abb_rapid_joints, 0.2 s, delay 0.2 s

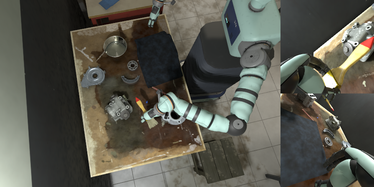R joints 31 37 -9 117 91 -106 21, 472 -181 122, 0 0 -100, 61 79 0, 32, tips 13 17 104, 17 62 106, 4 62 105. L joints 56 78 -51 100 73 -79 91, 571 403 140, 0 1 -100, -90 -44 0, 37, tips 13 -14 105, 17 -64 105, 4 -64 105. Torso joints 209. Base. Camera 633 538 1145, -3 -26 -97, -100 10 1
T_ROB_R: MoveAbsJ [31.4,37.1,-9.2,116.8,91.4,-106.0,21.4], vmax, fine, tool0;
T_ROB_R: g_MoveTo 31.6;
T_ROB_R: Set_thumb [12.8,17.4,104.5];
T_ROB_R: Set_index [17.4,61.6,105.7];
T_ROB_R: Set_middle [3.8,61.6,105.1];
T_ROB_L: MoveAbsJ [56.5,78.4,-51.3,99.6,72.9,-79.2,91.1], vmax, fine, tool0;
T_ROB_L: g_MoveTo 37.3;
T_ROB_L: Set_thumb [12.8,-14.2,104.5];
T_ROB_L: Set_index [17.2,-64.0,105.1];
T_ROB_L: Set_middle [3.8,-64.4,105.0];
Set_torso [208.7];
Set_base [0.0,0.0,0.0];

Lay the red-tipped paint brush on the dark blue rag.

T_ROB_R: g_MoveTo 31.9;
T_ROB_R: Set_thumb [12.7,17.7,104.5];
T_ROB_R: Set_index [17.5,61.0,105.8];
T_ROB_R: Set_middle [3.6,62.0,105.2];
T_ROB_L: MoveAbsJ [55.9,78.4,-50.2,107.3,73.6,-73.9,79.5], vmax, fine, tool0;
T_ROB_L: g_MoveTo 22.9;
T_ROB_L: Set_thumb [14.7,-39.4,98.3];
T_ROB_L: Set_index [16.8,-47.5,101.3];
T_ROB_L: Set_middle [4.1,-55.3,102.8];
Set_base [0.0,-0.1,0.0];
